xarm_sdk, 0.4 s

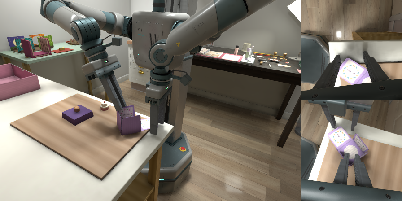R 519 232 94, -12 43 -90, 95 31 1, 15. L 439 339 23, 1 1 -100, 95 31 1, 60. Camera 861 654 404, -68 -57 -47, -66 75 4
right.set_servo_cartesian([518.7, 232.1, 94.5, 179.1, -26.4, 108.4])
right.set_gripper_position(96)
left.set_servo_cartesian([439.1, 338.8, 23.0, 179.5, -0.3, 108.1])
left.set_gripper_position(398)

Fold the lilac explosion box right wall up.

right.set_servo_cartesian([517.9, 231.7, 84.5, 179.6, -25.7, 108.2])
right.set_gripper_position(97)
left.set_servo_cartesian([444.3, 336.9, 19.7, 179.5, -0.4, 108.1])
